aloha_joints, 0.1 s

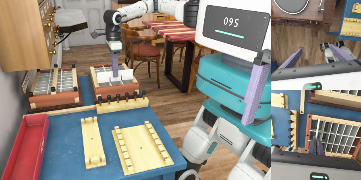R joints 83 99 -89 121 -92 84 34, 304 -460 853, 0 0 -100, -22 -97 0, 3. L joints 111 69 -81 124 113 -108 59, 330 290 1029, 0 0 -100, 0 -100 0, 128. Torso joints 313. Base. Camera 676 406 1263, -43 -77 -47, -87 49 0
[1.929, 1.203, -1.419, 2.165, 1.965, -1.891, 1.036, 1.00, 1.448, 1.735, -1.554, 2.109, -1.607, 1.474, 0.602, 0.02, 0.313, 0.000, 0.000, 0.000]

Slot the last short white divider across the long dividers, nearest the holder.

[1.929, 1.203, -1.419, 2.165, 1.965, -1.891, 1.036, 1.00, 1.435, 1.730, -1.565, 2.107, -1.618, 1.452, 0.606, 0.00, 0.313, 0.000, 0.000, 0.000]
